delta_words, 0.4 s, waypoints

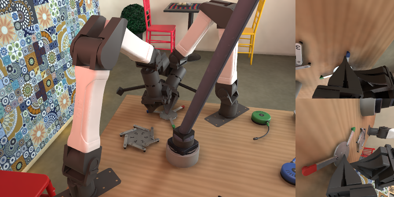R 68 512 764, -51 56 -66, -19 -82 -55, 0. L -1 509 766, 22 97 14, 29 -20 94, 0. Camera 1327, -1 51 86, 100 2 0

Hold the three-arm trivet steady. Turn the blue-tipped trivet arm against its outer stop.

R right 0 tipaway 0 L right 1 away 5 tipnear 1
